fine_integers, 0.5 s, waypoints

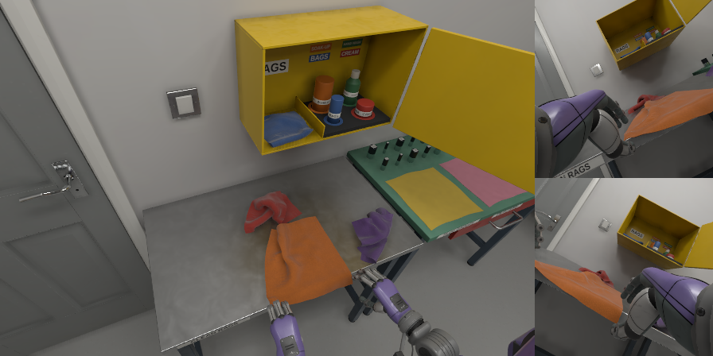R 420 -194 21, 67 15 -73, 74 -1 68, 50, tips 15 15 124, 21 80 125, 4 79 125, -13 80 122. L 431 46 33, 65 -18 -74, -75 -1 -66, 36, tips 15 -22 125, 21 -72 126, 3 -72 126, -13 -72 122. Base. Camera 198 211 824, 65 -29 -70, -39 -92 2
42004,-19357,2098,17808,18801,8605,4953,1519,1489,12413,2112,7955,12537,372,7929,12526,-1264,8006,12200,43098,4580,3317,-17967,19062,-8663,3553,1492,-2181,12456,2127,-7233,12550,340,-7236,12567,-1251,-7246,12178,0,0,0

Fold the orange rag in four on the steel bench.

46140,-19300,-840,17510,17988,8342,6030,1465,886,12403,2109,8425,12529,375,8449,12517,-1261,8535,12193,46891,4874,1359,-17552,18138,-8083,3545,1521,-2136,12479,2154,-7252,12603,336,-7269,12522,-1272,-7282,12194,22,-6,1
